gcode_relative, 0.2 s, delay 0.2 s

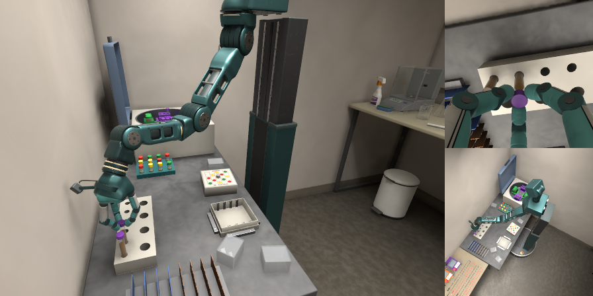R 568 297 125, 0 0 -100, -71 -71 0, 17, tips 0 -16 153, 15 8 154, -15 9 153. Base. Camera 526 893 610, -37 -83 -42, -92 40 3

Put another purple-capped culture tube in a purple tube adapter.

G91 G1 X0.1 Y0.1 Z6.8 A0.0 B0.0 C0.0 S0.6
M100 (index) -0.3 -1.2 0.0
